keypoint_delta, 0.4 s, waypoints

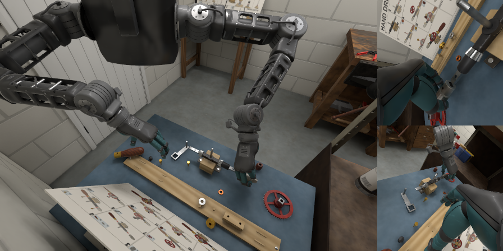R -127 463 331, 0 100 -1, 98 0 -21, 96, tips 15 -12 123, 21 106 124, 4 106 125, -13 107 122. L 218 558 269, 43 87 -26, 52 0 86, 22, tips 15 -27 124, 24 -64 126, 6 -64 125, -10 -42 56. Base. Camera 614, 1 73 68, 100 -1 0

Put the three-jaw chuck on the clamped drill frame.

R500500500t500500500 L492499505493500487508500512t502475492i498513496m500510496r500500500 B500500500
